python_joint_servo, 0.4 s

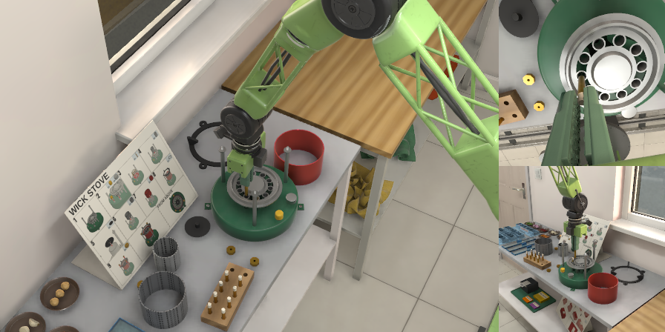R joints 1 44 111 0 25 -6, 807 -14 132, 0 0 -100, 10 -100 0, 7. Torso joints 609. Base. Camera 246 925 1445, 33 -57 -75, -86 -51 0
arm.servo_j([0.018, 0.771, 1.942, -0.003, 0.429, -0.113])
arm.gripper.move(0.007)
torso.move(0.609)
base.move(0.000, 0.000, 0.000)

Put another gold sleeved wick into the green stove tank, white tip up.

arm.servo_j([0.018, 0.814, 1.947, -0.005, 0.380, -0.112])
arm.gripper.move(0.004)
